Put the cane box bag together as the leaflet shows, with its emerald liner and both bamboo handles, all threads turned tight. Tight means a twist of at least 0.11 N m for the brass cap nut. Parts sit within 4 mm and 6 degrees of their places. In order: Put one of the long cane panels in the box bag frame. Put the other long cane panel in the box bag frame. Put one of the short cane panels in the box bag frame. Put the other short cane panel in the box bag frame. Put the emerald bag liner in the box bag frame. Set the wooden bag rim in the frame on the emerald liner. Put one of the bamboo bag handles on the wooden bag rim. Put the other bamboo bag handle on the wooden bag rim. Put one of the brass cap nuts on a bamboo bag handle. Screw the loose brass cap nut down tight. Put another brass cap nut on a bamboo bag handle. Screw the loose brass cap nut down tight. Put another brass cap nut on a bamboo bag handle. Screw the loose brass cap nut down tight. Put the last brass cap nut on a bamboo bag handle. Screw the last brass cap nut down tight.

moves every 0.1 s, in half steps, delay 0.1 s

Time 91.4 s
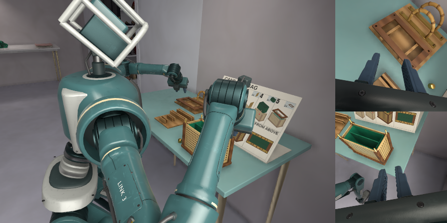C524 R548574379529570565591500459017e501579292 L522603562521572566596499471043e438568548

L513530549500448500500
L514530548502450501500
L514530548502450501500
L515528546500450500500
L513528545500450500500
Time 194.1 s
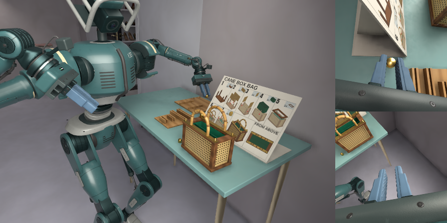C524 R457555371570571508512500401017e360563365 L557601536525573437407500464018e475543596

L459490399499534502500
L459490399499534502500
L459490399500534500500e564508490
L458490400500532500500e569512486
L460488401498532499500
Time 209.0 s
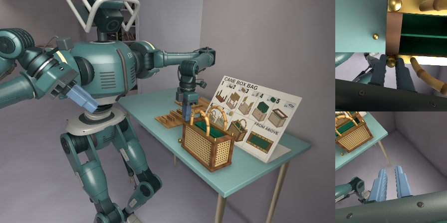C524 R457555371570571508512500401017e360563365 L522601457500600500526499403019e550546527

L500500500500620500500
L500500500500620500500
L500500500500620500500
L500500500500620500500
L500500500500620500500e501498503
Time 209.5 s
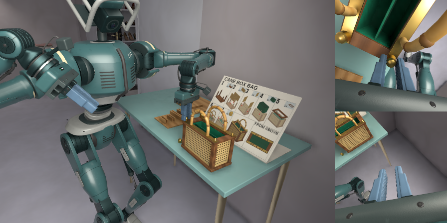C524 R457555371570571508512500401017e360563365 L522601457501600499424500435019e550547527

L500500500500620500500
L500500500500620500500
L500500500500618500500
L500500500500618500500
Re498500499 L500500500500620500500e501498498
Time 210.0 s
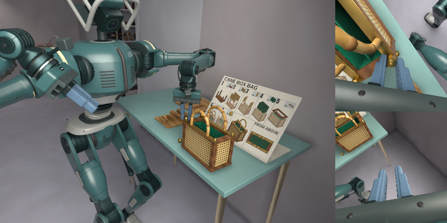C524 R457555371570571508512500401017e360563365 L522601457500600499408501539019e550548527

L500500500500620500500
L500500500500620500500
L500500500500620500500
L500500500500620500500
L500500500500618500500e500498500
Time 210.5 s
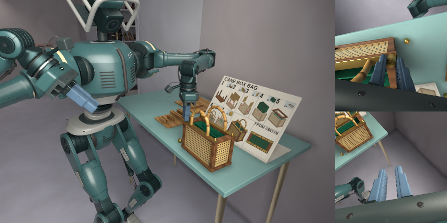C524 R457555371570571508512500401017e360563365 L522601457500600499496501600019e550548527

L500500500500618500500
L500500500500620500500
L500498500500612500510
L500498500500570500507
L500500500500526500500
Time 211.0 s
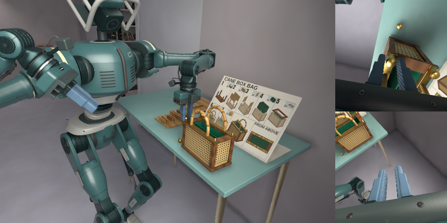C524 R457555371570571508512500401017e360563365 L522601457500600499584501554026e550549527

hold
L500500500500492500500
L500500500500450500500e498490499
L500500500500404500500
L500500500500384500500
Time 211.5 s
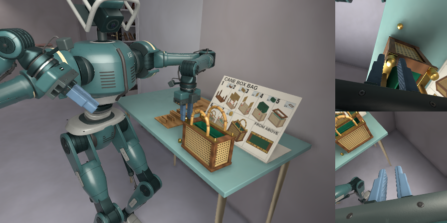C524 R457555371570571508512500401017e360563365 L522601457500600499572500570026e550548527

L500500500500382500500
L500500500500380500500
L500500500500380500500e501494503
L500500500500380500500
L500500500500380500500
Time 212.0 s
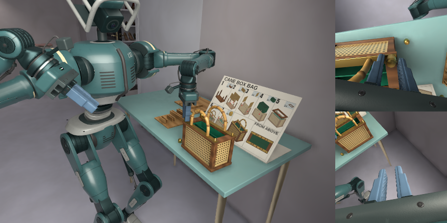C524 R457555371570571508512500401017e360563365 L522601457500600499469501595026e550548527

L500500500500380500500
L500500500500382500500e501494503
L500500500500382500500
L500500500500380500500
L500500500500380500500
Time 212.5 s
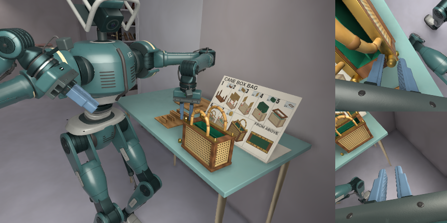C524 R457555371570571508512500401017e360563365 L522601457500600499401500514026e550547527

L500500500500380500500e501494503
L500500500501380498500
L500500500501380498500
L500500500500382500500
L500500500500382500500e501498503
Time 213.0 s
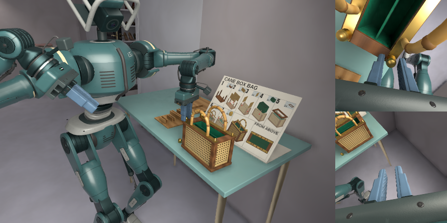C524 R457555371570571508512500401017e360563365 L522601457501600500445500417026e550547526

L500500500500380500500
L500500500500380500500
L500500500500380500500e498490499
L500500500500388500500
L500498500500430500500
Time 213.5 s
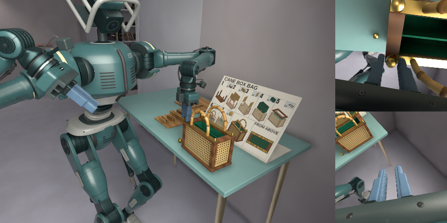C524 R457555371570571508512500401017e360563365 L522601457500600500550500413026e550546527

L500498500500476500500
hold
hold
L500502500500500500489
hold
hold
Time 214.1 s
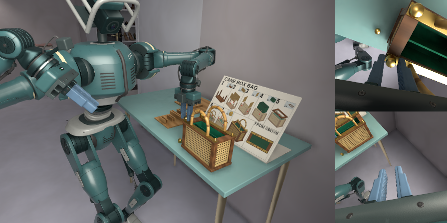C524 R457555371570571508512500401017e360563365 L522601457500600500567500426020e550545527

hold
L500500500500508500500
L500500500500550500495
L500500500500594500500
L500500500500616500500
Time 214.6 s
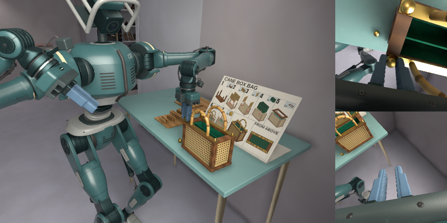C524 R457555371570571508512500401017e360563365 L522601457500600500546500411019e550546527

L500500500500620500500
L500500500500620500500e499498497
L500498500500620500500
L500498500500620500500
L500498500500620500500
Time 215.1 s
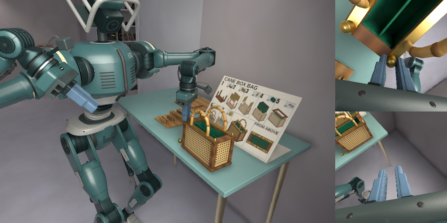C524 R457555371570571508512500401017e360563365 L522601457500600500440500420019e550546527

L500498500500618500500e501498503
L500498500500618500500
L500498500500620500500
L500498500500620500500
L500498500500620500500
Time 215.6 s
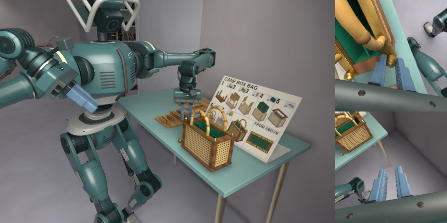C524 R457555371570571508512500401017e360563365 L522601457501600499402501518019e550547527

L500498500500620500500e501496503
L500498500500620500500
L500498500500620500500
L500498500500620500500
L500498500500618500500
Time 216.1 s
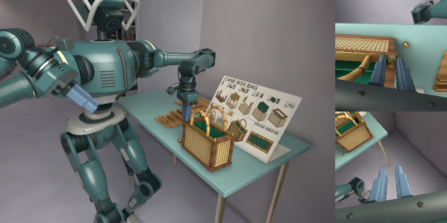C524 R457555371570571508512500401017e360563365 L522601457500600499474501596019e550548527

L500498500500618500500
Re498500499 L500498500500620500500e499496497
L500498500500620500500
L500498500500612500510
L500498500501570498507
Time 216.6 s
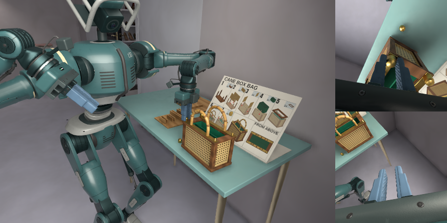C524 R457555371570571508512500401017e360563365 L522601457500600499575501567019e550548527

L500498500501526498500
hold
L500502500500490500500
L500500500500448500500
L500500500500406500500e501494503
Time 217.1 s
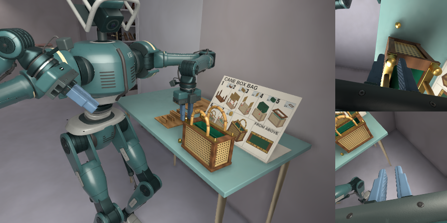C524 R457555371570571508512500401017e360563365 L522601457501600499583500556026e550549527

L500500500500386500500
L500500500500382500500
L500500500500380500500
L500500500500380500500e501496503
L500500500500380500500
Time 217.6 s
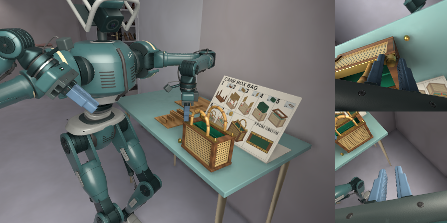C524 R457555371570571508512500401017e360563365 L522601457500600500491500600026e550548527

L500500500498380499500
L500500500498380499500e498496499
L500500500500380500500
L500498500500380500500
L500498500498382499500
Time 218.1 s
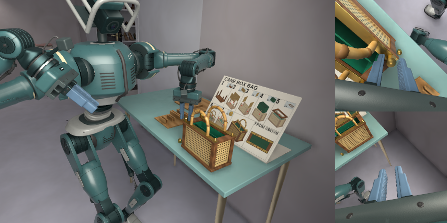C524 R457555371570571508512500401017e360563365 L522601457500600500406501535026e550547527

L500500500498382499500e501494503
L500502500500380500500
L500502500500380500500
L500502500500380500500
L500498500500380500500e501494503
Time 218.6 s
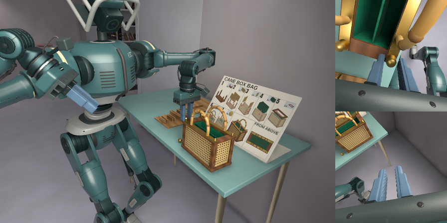C524 R457555371570571508512500401017e360563365 L522601457501600500427500431026e550547527

L500500500500380500500
L500500500500380500500
L500500500500380500500
L500500500500382500500e500494500
L500500500500390500500
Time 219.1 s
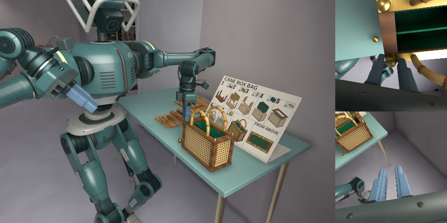C524 R457555371570571508512500401017e360563365 L522601457500600500530500405026e550547527

L500498500500430500500
L500500500500474500500
hold
hold
L500500500500502500489
hold
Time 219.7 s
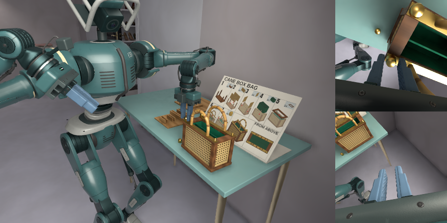C524 R457555371570571508512500401017e360563365 L522601457500600500567500426026e550546527

L500500500500500500500
hold
L500500500500508500500
L500500500500550500495
L500500500500594500500
